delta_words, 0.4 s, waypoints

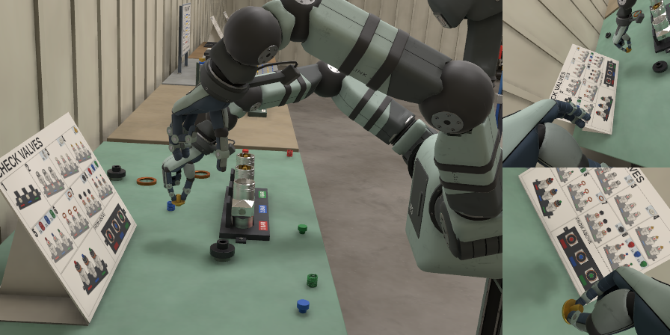R -140 450 1238, 0 100 1, -96 0 -28, 3, tips 13 27 105, 14 47 106, 6 37 56, -8 35 50. L -59 232 802, 1 100 0, 75 -1 -66, 66, tips 13 0 105, 20 -79 106, 5 -78 106, -8 -34 55. Base. Camera 547, 2 29 96, 100 -5 0

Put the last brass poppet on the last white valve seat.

R right 0 tipaway 0 close 3t501506499i501494497m500500500r500500500 L left 1 tipaway 0 close 1t500500500i500500500m500500500r500500500 B445545499
